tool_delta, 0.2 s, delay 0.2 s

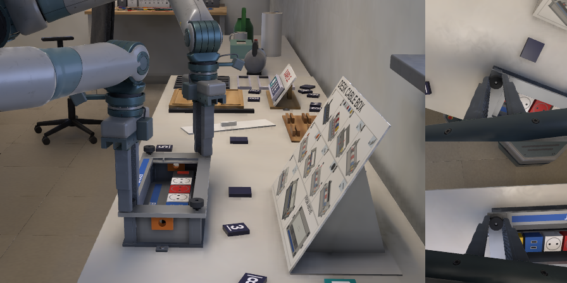R -152 447 1133, 0 100 0, 21 0 98, 26. L -20 446 1466, 0 100 0, 48 0 -88, 24. Base. Camera 533, 0 28 96, 100 0 0

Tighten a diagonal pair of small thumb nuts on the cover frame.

R500500500500500623474 L500500500500500623476 B500500500
